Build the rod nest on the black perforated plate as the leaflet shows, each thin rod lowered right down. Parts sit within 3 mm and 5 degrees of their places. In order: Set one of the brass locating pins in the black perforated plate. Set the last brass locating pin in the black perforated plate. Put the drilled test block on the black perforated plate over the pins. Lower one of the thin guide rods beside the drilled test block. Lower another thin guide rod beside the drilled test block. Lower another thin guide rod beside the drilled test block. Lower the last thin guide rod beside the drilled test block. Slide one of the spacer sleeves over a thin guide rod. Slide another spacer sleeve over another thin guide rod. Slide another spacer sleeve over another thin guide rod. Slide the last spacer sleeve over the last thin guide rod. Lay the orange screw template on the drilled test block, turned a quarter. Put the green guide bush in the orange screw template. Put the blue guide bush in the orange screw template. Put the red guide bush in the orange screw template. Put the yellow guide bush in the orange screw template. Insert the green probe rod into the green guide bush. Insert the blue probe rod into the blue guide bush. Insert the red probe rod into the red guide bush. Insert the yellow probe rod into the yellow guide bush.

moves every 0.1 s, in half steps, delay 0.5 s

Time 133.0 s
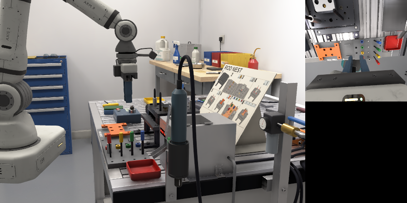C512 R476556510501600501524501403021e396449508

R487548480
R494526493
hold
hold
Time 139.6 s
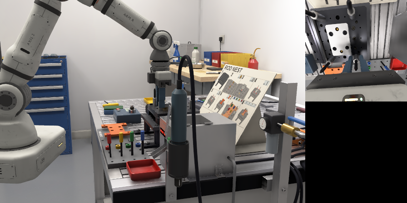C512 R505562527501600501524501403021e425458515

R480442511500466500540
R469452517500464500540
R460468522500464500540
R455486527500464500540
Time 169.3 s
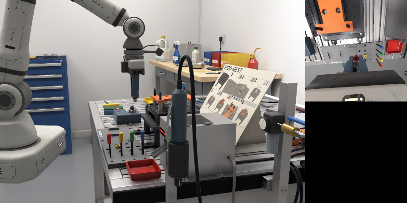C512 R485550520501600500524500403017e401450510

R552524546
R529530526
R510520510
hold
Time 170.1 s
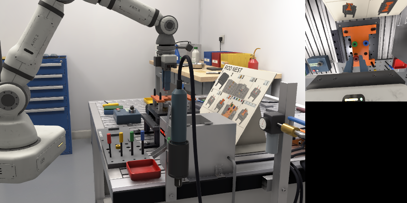C512 R512550544500600501524501403017e426460520

R498508499
R500510500
R500510500
R500512500
R500514500
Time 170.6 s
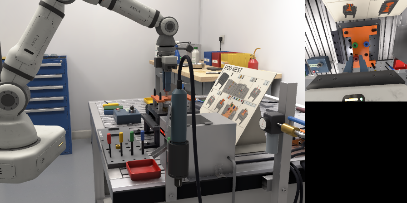C512 R512550544501600501524501403017e427460521

R500512500
R500510500
hold
hold
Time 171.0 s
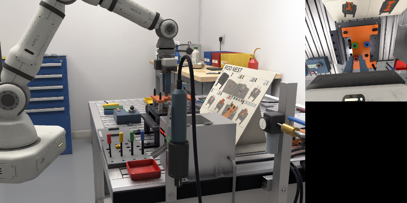C512 R512552544501600501524501403017e428460521

R500502500500500500510
R500502500500500500507
hold
hold
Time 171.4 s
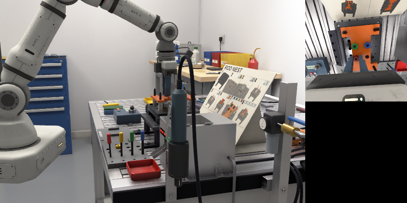C512 R512555544501600501524501403017e428461521

R498494499
R495470497
R490446490
R470436470
R451444450
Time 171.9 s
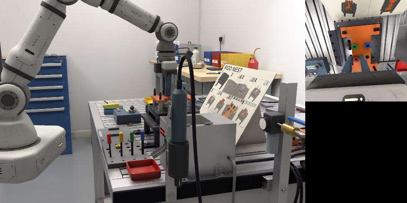C512 R512555544501600501524501403024e429461521

R436474437
R431506432
R430530430
R433542431
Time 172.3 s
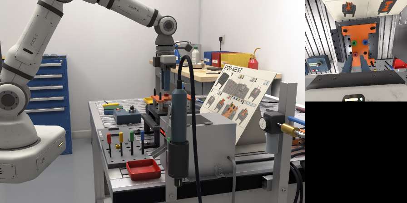C512 R510548542501600501524501403024e426459520

R436552437
R441558440
R444566443
R446570445
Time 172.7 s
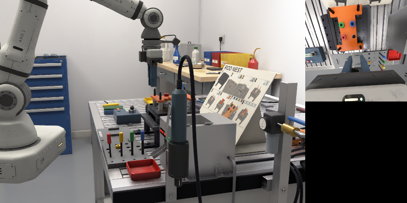C512 R496544528501600501524501403024e412453514

R449576450
R455580455
R462584461
R470584470
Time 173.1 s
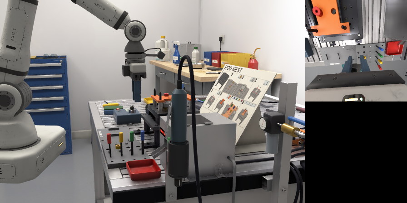C512 R484554516501600501524501403024e403450510

R481570482
R492550492
R497526497
hold
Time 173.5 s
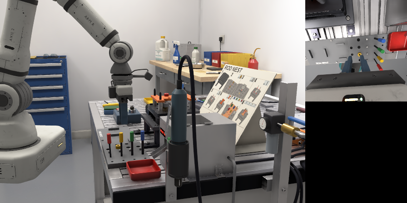C512 R472573504501600501524501403024e404450507

hold
hold
R500506500
R500512500
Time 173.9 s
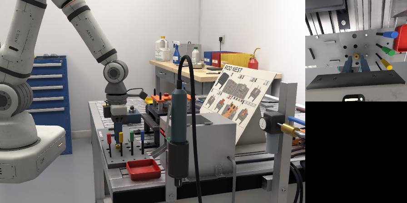C512 R469586501501600501524501403024e413453505

R500516500
R498514500
R498510500
R500506500
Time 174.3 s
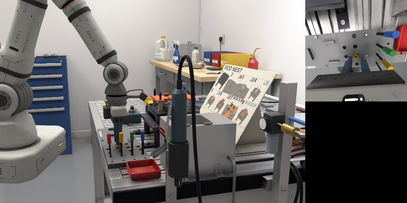C512 R469587501501600501524500403024e414453505

R500504500
hold
hold
R500500500500500500476
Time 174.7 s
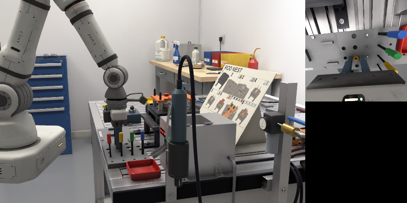C512 R469590501501600501524500403024e416454505

hold
hold
hold
R500494500
R502470501
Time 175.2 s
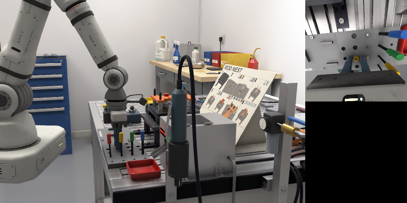C512 R469591501501600501524500403024e417455505

R505440503
R513416511
R525404521
R537404528
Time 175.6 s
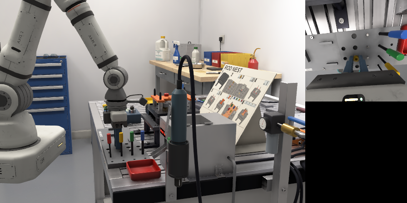C512 R469591501501600501524500403017e417455505

R545410535
R552416539
R557418542
R560424546
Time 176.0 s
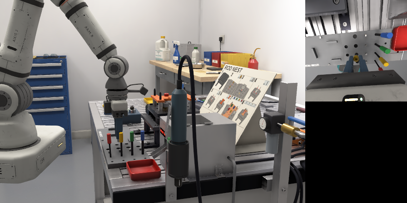C512 R470582501501600501524500403017e408451506

R563430549
R567436552
R572444555
R577458558
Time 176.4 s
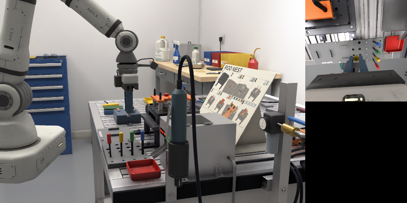C512 R478562508501600500524500403017e402450508

R579478560
R572516553
R557550542
R533558525
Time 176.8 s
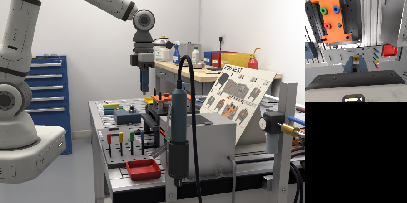C512 R493544519501600501524500403017e407451511

R512548509
R500528500
hold
hold
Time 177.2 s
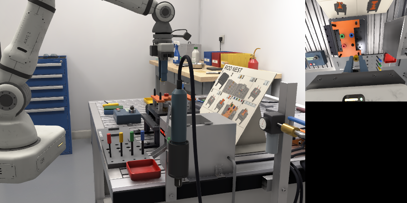C512 R508539530500600501524501403017e421457515

hold
hold
R500504500
R500508500
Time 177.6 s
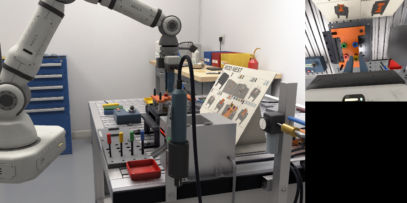C512 R514550535501600501524501403017e428460517

R500510500
R500510500
R500512500
R500514500
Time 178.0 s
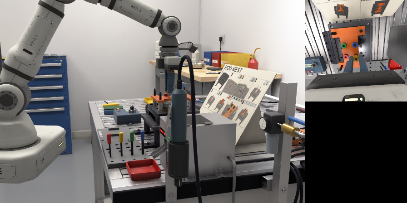C512 R514550535501600501524501403017e428460517

R500512500
R500510500
hold
hold
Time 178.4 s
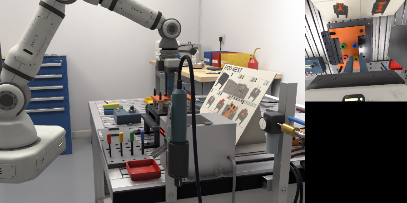C512 R514552535501600501524501403017e428460517

hold
R500500500500500500510
R500500500500500500507
hold
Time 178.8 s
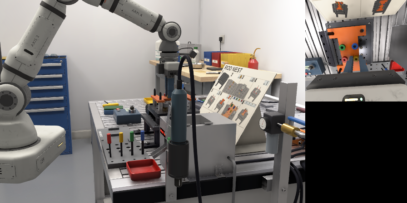C512 R514555535501600501524501403017e429461518

hold
R497486497
R491460490
R481442472500500500495
R465442446
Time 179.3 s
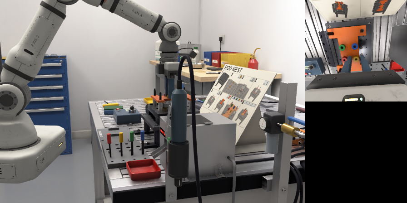C512 R514555535501600501524501403024e429461518

R452458427
R446480416
R443500415
R443514415
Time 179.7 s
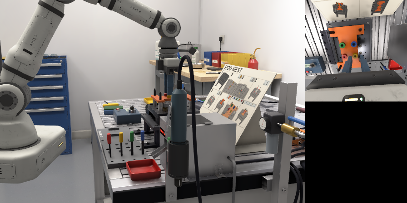C512 R513550533501600501524501403020e427460517

R446524416
R448534418
R449546423
R452554427
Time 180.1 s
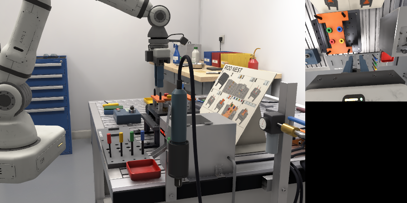C512 R502543517501600501524501403019e416454511

R458564436
R467574448
R477572464
R487558480
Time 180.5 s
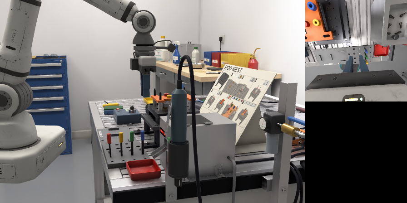C512 R492548502501600501524501403019e407451506

R494536493
R498516499
hold
hold
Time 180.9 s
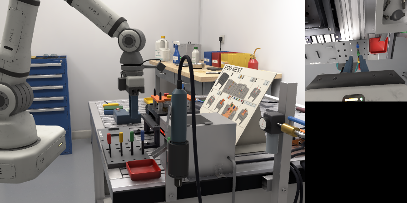C512 R483563487501600501524501403019e407451503

R502512501
R502526501
R500532500
R500530500
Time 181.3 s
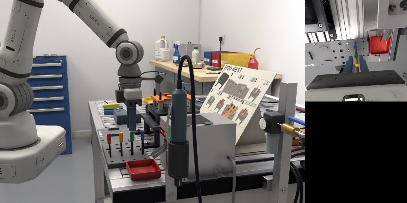C512 R481570485501600501524500403019e411453501

R498520500
R500510500
R500504500
hold
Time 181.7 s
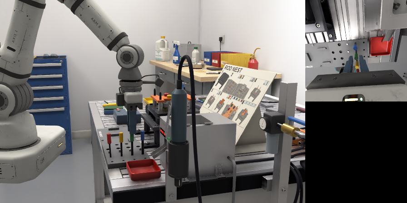C512 R482574486501600501524500403019e413453501

hold
R500498500500500500481
hold
hold
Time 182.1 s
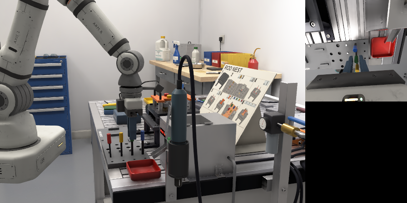C512 R482577485501600501524500403019e416454500

hold
R500496500
R500472500
R500444500
R504418507
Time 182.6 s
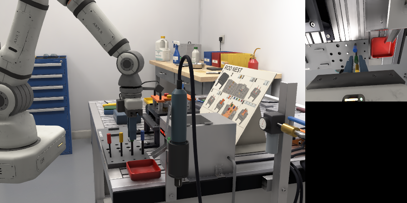C512 R482577486501600501524500403012e416454500

R510404516
R519402530
R527410545
R535420555
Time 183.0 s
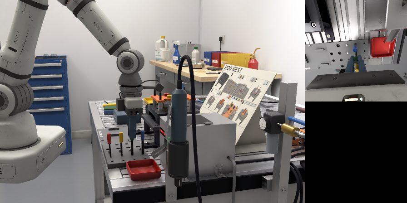C512 R482575485501600501524500403011e415454500

R542426564
R547434569
R550442573
R551448577
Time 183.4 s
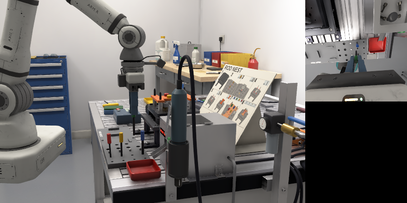C512 R484556489501600500524500403011e405451503

R551454581
R554460582
R554466584
R557472585501500498500
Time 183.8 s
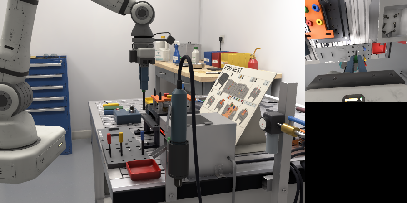C512 R493540502501600500524500403011e405451507

R557480587
R555494586
R551506579
R538520557
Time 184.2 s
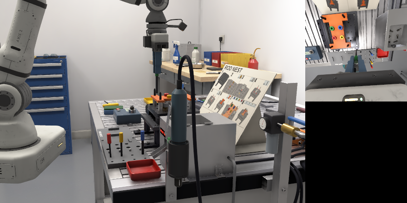C512 R504530519500600500524500403011e413453511

R522528532
R507520513
hold
hold
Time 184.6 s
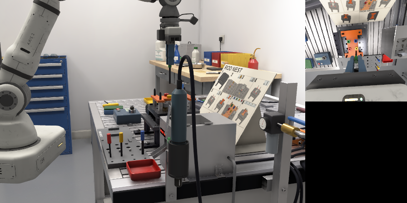C512 R516525538501600501524500403011e425459518

hold
R501514498
R500528498
R500528500
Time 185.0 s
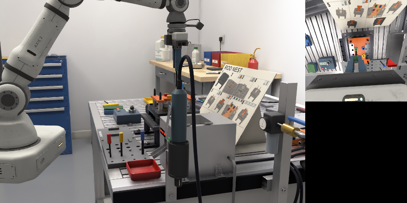C512 R521530546501600501524501403011e431463522

R500518500
R500512500
R500510500
R500510500
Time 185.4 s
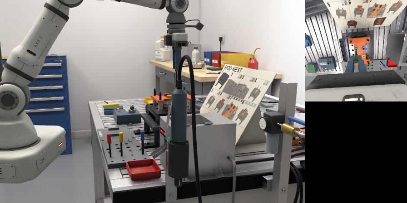C512 R521530546501600501524501403011e432463522

R500514500
R500528500
R498540500
R500546500
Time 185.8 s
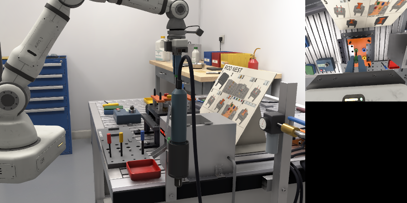C512 R522536546501600501524501403011e432463522

R500544500
R500532500
R500516500
hold
